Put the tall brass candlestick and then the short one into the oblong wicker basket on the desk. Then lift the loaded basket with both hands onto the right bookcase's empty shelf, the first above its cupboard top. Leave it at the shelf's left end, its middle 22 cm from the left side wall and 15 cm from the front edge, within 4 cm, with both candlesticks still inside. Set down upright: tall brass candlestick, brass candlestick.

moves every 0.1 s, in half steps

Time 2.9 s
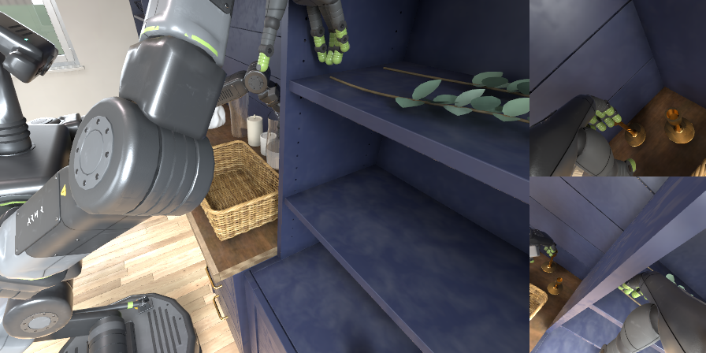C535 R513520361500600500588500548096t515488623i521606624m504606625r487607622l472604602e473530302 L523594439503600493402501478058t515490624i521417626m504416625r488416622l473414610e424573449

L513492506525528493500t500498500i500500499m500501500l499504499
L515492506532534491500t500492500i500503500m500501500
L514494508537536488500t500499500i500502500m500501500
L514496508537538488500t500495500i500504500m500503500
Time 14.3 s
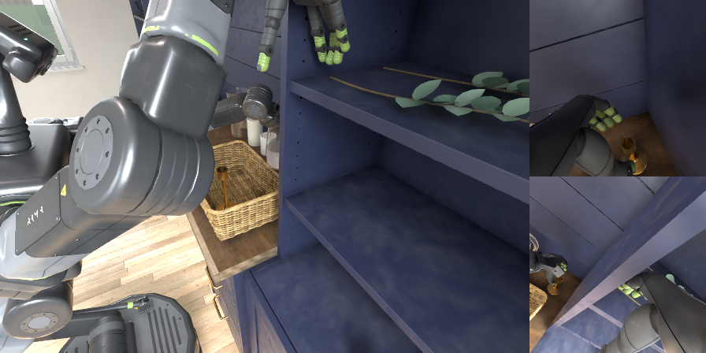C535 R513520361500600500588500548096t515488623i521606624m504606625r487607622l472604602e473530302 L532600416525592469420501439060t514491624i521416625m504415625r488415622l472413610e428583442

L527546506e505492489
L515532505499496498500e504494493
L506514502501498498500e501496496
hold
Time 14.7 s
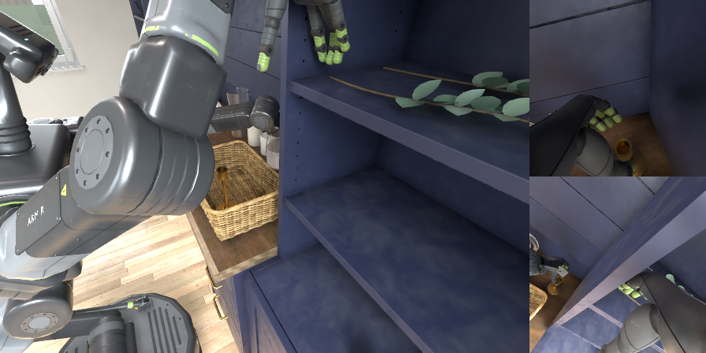C535 R513520361500600500588500548096t515488623i521606624m504606625r487607622l472604602e473530302 L535606416526591467422500437060t514491624i521416625m504415625r488415622l472413610e429581440

L496498501
hold
L498502501t501496500i500503500m500503500r500503500l500502500
L496518501t501494500i500505500m500505500r500505500l500504500e499504502
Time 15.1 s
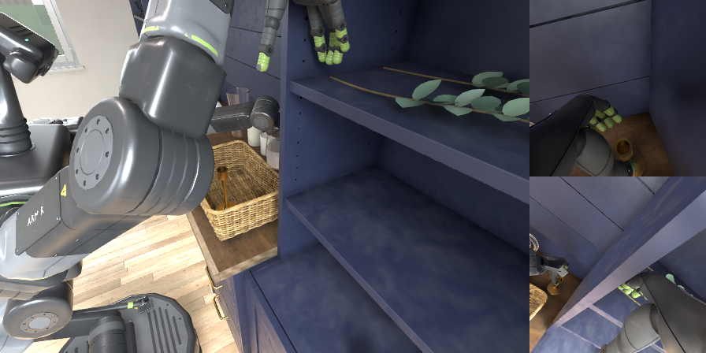C535 R513520361500600500588500548096t515488623i521606624m504606625r487607622l472604602e473530302 L535607416526591467422500437057t515490624i521417625m504417625r488417622l472415610e429582440

L496534501r500505500e496506507
L496544501t500495500i500505500m500505500r500505500l500503500e495506509
L496544501t500496500i500505500m500505500r500505500l500503500e496506507
L496536501t500496500i500505500m500505500r500505500l500503500
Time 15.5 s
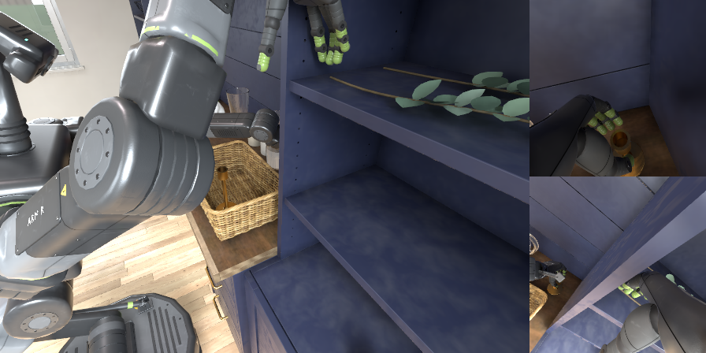C535 R513520362500600500588500548096t515488623i521606624m504606625r487607622l472604602e473530302 L535616416526591467422500437045t515484624i521424625m504423625r488423622l472419610e428583443

L498524501t500496500i500505500m500504500r500505500l500503500
Lt500496500i500505500m500504500r500505500l500503500
L496502499t500496500i500505500m500504500r500505500l500503500
Lt500496500i500505500m500504500r500505500l500503500
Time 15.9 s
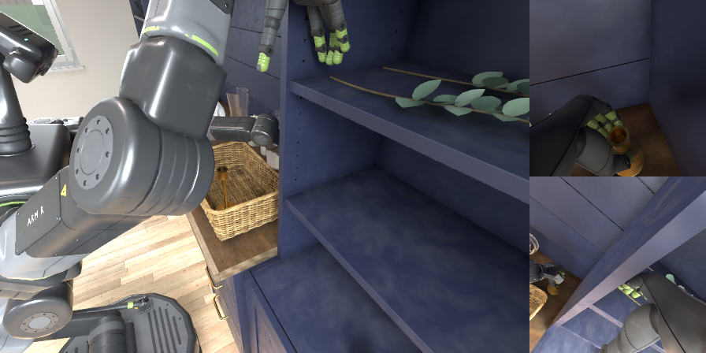C535 R513520361500600500588500548096t515488623i521606624m504606625r487607622l472604602e473530302 L535619416526591467422500437035t516479624i521429626m504428625r488429622l472423610e428584443

Lt499496500i500506500m500504500r500505500l500503500
L498498501t499496500i500501500m500504500r500505500l500504500
Lt500496500m500504500r500505500
Lt500496500m500504500r500505500l500504500
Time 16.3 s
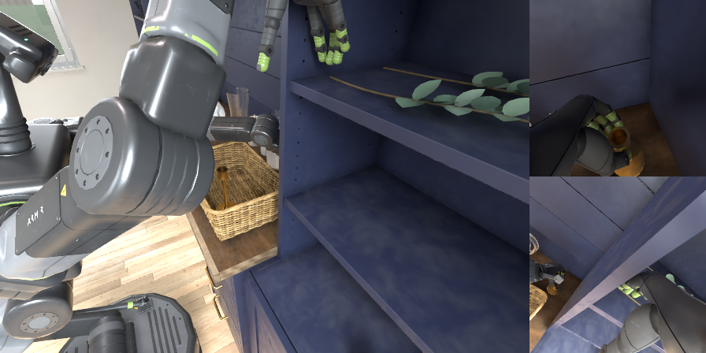C535 R513520361500600500588500548096t515488623i521606624m504606625r487607622l472604602e473530302 L535619416526591467422500437029t515476624i521431626m504432625r488435622l472426610e428584443

Lt501500500i500502500m500499500r500503500l500505500
Lt501492498i500506498m500502499l500508500
Lt501484495i499510497m500504498
Lt501481494i499511497m501505498
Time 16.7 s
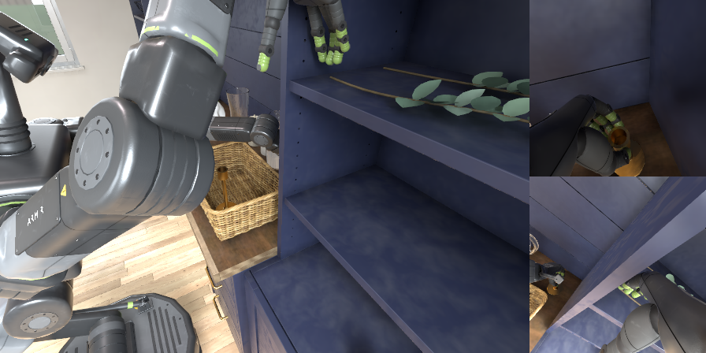C535 R513520361500600500588500548096t515488623i521606624m504606625r487607622l472604602e473530302 L535619416526591467422500437025t515473624i521433625m504433625r488438622l472435610e428584443

Lt501486496i499508498
R496496501t500502501i500498501m500497500r500497500l500498501 L498492501i500509498l501501500
R488496497500502500500t500508501i500492501m500492500r500492500l500494503 L498478501t501487497m500505499
R482496490500504500500t500511501i500489501m500488500r500488500l500492504e496496484 L496456501e502468501
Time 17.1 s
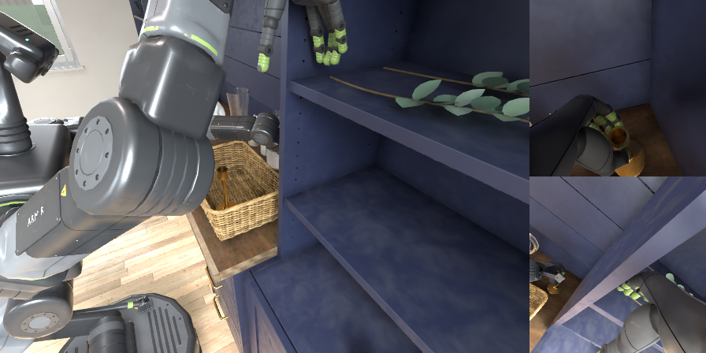C535 R512520361499600500588501547092t515493624i521600626m504601625r488601622l472600604e473530302 L535617416526591467422500437025t515473624i521433625m504432625r488438622l473436610e428584443

R475494486502506499500t500512500i500487500m500488500r500488500e493496475 L496432499t502484496i499510498e502448501
R472494483504508499500t500512500i500489500m500488500r500488500l500495502e491496472 L494414500t502482495i499511497m500506498e503436497
R472498483506508502500t500513500i500488500m500488500r500488500l501493503e492498471 L491400502500502500500t503480494i499512497m500507498e500434494
R474498482508508502500t500514500i500488500m500488500r500488500l501489503e489498466 L486392504e495442494
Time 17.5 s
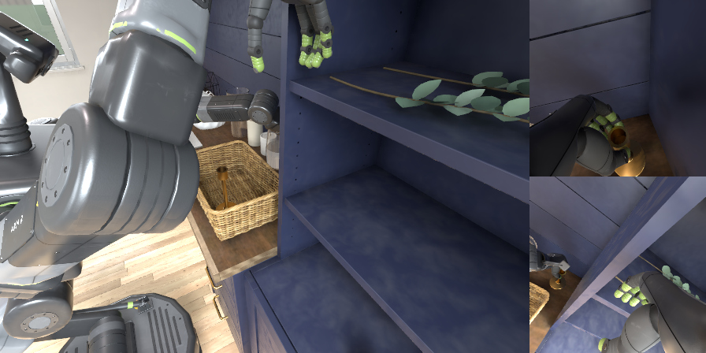C535 R508519358499600503591499542061t515508624i521585626m504585625r488585622l472593608e471529296 L534599416526591467422500438025t515473624i521433626m503432625r488438622l473436610e428572443

R472502481510510503500t500506500i500494500r500493500l500490502e494504465 L473394507500504500500t503479494i500514496m501508497r500501500l500501500
R472504481512512501500t500509500i500497500m500498500r500495500l500490500 L453404511500508500500
R470504481516514503500t500499500i500498500m500498500r500498500l500500499 L430422517500510500500
R470508483518514503500t500503500i500496500m500496500r500497500l500497500 L411446519500510500500
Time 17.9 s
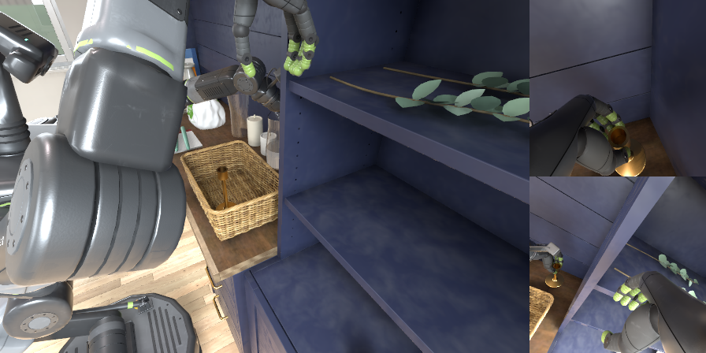C535 R502521354499599514594497534049t515515624i521579625m504580625r488579622l473583609e470531288 L524582419525591466419500442025t515472624i522433626m504432625r488439622l473437610e423563450

R470512481520516504500t500508499i500494499l500497500 L399464522500512500500
R472516481522518504500t501522496i500489498m500494499r500498500 L393474523498514499500
R474522484522518502500t500501500i500499500m500499500 L393486523498514501500
R475528486524520503500t500493501i500503501 L393492523499514502500e430508569
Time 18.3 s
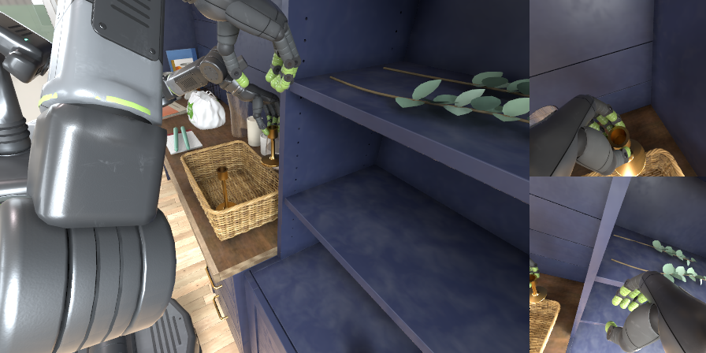C535 R497525351500596529598494520032t515526623i521572625m504575625r488577622l473579609e470536278 L502578423522591464414501449025t515473624i522433626m504432625r488439622l473437610e410564467

R474534488524522503500 L393496523499514502500e425506563
R474540490524524503500m500501500 L391498524499514502500
R475546495522524504500 L391504524499514502500
R478552498521526506500 L391510524499514502500
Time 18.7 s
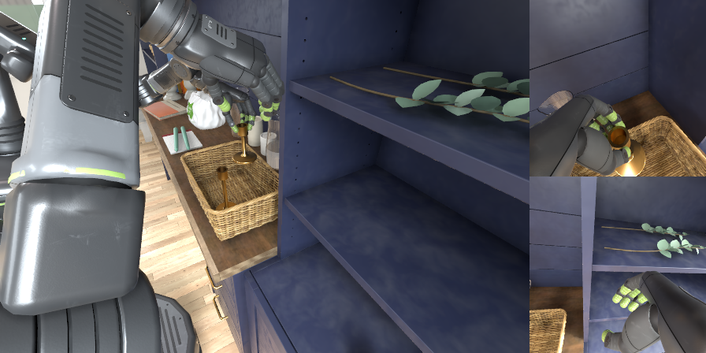C535 R492534350504589545600494502043t515517624i521576626m504576625r488577622l473579609e468544269 L480578428518591462409501458025t515473624i522433626m504432625r488439622l473437610e394567480

R478556504519528506500 L395520523499514502500
R477562506517530507500 L399530522499512502500
R476570510514532508500 L413552518498510501500
R477574514512534510500e502508499 L431574515498510499500
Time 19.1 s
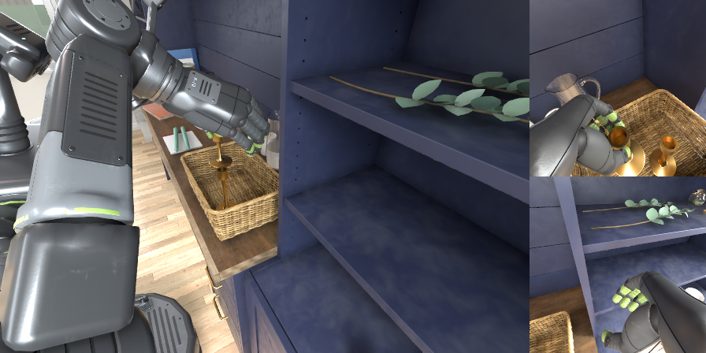C535 R488548352511584554598500479044t515517624i521576626m504576625r488577622l473579609e468549265 L461587432515591461406500465025t515473624i522433626m504433625r488439622l473437610e376573488

R479578521509534513500e507500511 L455590510500508500500e435542516
R481580523506534514500e514496523 L475592505
R480584525503532518500e521496533 L489586501499502502500
R482584526502532521500e524494538 L496576499
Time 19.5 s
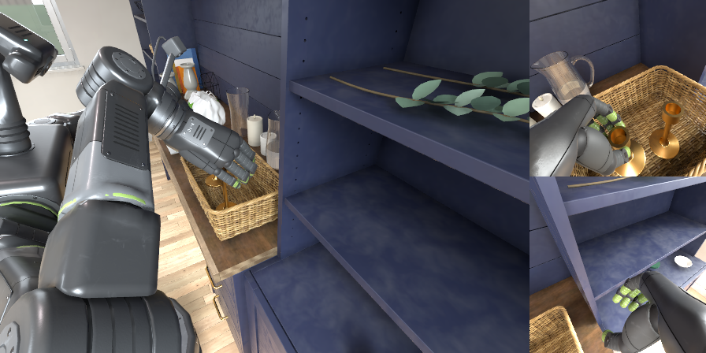C535 R485565357515583554590512457044t515517624i521576626m504576625r488577622l473579609e471549269 L457606434514591460405500468025t515473624i522433626m504433625r488439622l473437610e365582491

R481582528501530523500e525494543 L496560499
R481582530503528524500e518488545 L496550499
R483578528503526524500e517492542 L498534499
R486574527501524525500e519498541 L498524499
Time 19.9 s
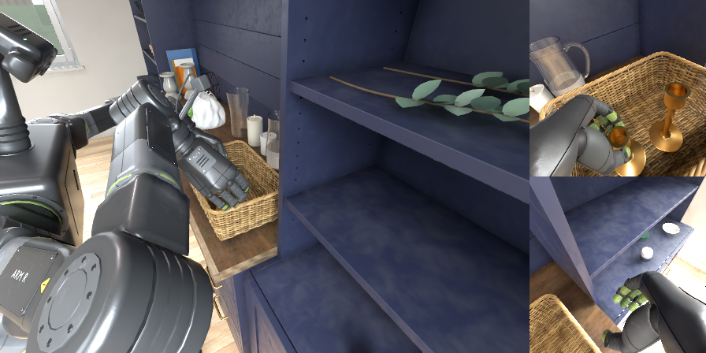C535 R481583363512584553575527440044t515517624i521576626m504576625r488577622l473579609e475547278 L457616433514591460405500468025t515473624i522433626m504433625r488439622l473437610e363586490

R488568526501520525500 L498510499
R491558522502516521500
R492534512502510513500
R494512505
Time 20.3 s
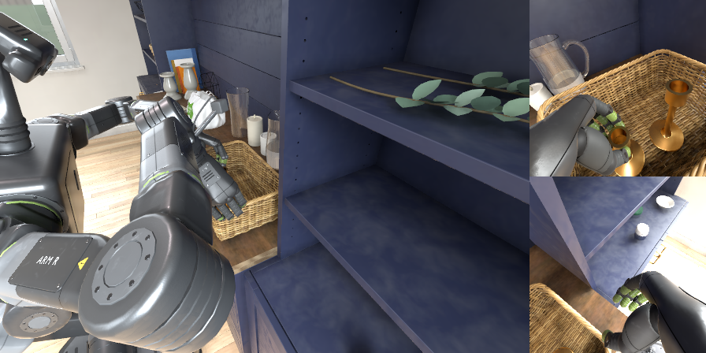C535 R480593367506585553565537434044t515517624i521576626m504576625r488577622l473579609e479550284 L457617433513591460405500468025t515473624i522433626m504433625r488439622l473437610e363587490

hold
Lt504479494m500509497
hold
hold
R499496498 L501498498
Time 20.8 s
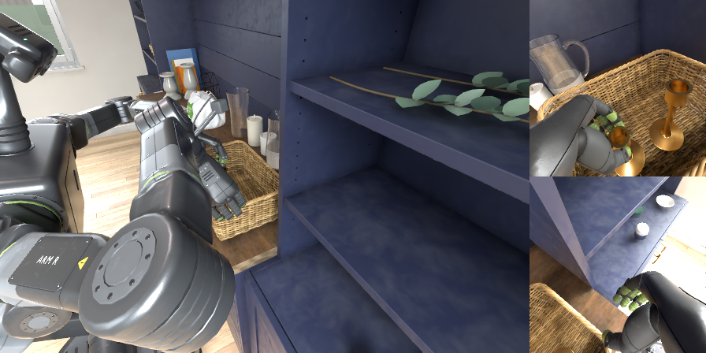C535 R480593367506585553565537434044t515517624i521576626m504576625r488577622l473579609e479550284 L457617433514591460405500468024t516473624i522433626m504433625r488439622l473437610e363587490

hold
R499496498 L501498498
hold
hold
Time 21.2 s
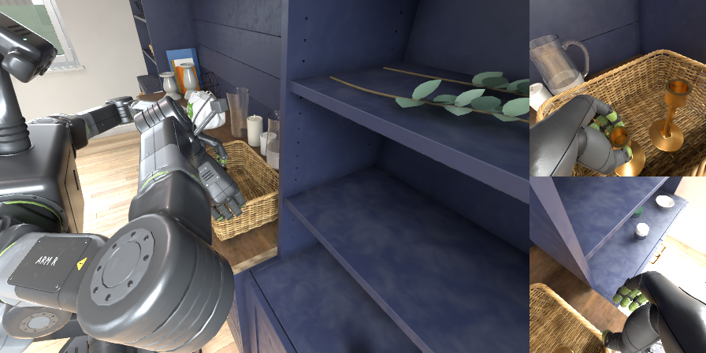C535 R480593367506585553565537434044t515517624i521576626m504576625r488577622l473579609e479550284 L457617433514591460405500468024t516473624i522433626m504433625r488439622l473437610e363587490

hold
Lt501489497i499507498m500504498
Lt499500500i500500501m500500501
Lt500501500i500499500m500499500r500499500l500499500
Lt500501500i500498500m500498500r500498500l500498500
